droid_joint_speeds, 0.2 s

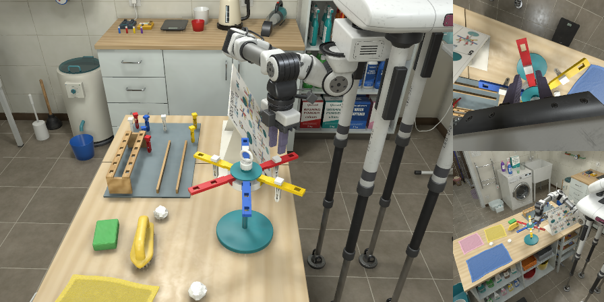R joints 2 110 -75 106 -66 98 -98, 496 371 1141, 0 1 -100, -44 90 1, 30. Torso joints 684. Base. Camera 674 1259 1741, -4 -82 -57, -100 5 -1

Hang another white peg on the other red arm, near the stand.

[-0.03, 0.13, 0.15, -0.18, 0.14, 0.16, -0.05, 0.73, 0.000, 0.000, 0.000, 0.00]
